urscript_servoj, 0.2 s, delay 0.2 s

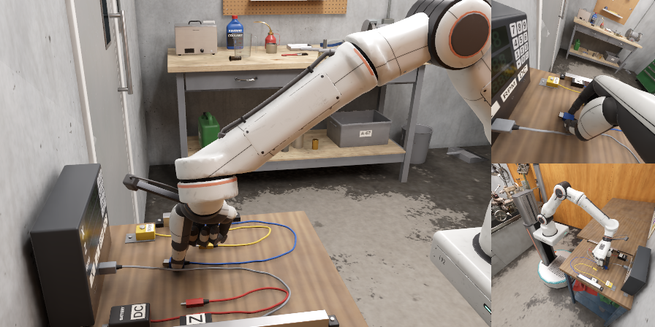R joints -4 38 86 -66 76 117, 720 -106 22, 25 -7 -96, -27 -96 0, 2, tips 22 48 176, 23 82 177, 9 62 98, -14 57 87, -30 57 79. Torso joints 505. Base. Camera 709 646 547, -14 -91 -40, -99 15 0
servoj([-0.0741, 0.6712, 1.4979, -1.1540, 1.3298, 2.0425])
rq_move(251)
set_thumb([0.022, 0.048, 0.176])
set_index([0.023, 0.082, 0.177])
set_middle([0.009, 0.062, 0.098])
set_ring([-0.014, 0.057, 0.087])
set_little([-0.030, 0.057, 0.079])
set_torso([0.505])
set_base([0.000, 0.000, 0.0000])

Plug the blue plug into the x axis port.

servoj([-0.0742, 0.6583, 1.4937, -1.1537, 1.3448, 2.0241])
rq_move(255)
set_thumb([0.024, 0.065, 0.171])
set_index([0.026, 0.065, 0.171])
set_middle([0.009, 0.062, 0.092])
set_ring([-0.014, 0.058, 0.081])
set_little([-0.030, 0.059, 0.074])
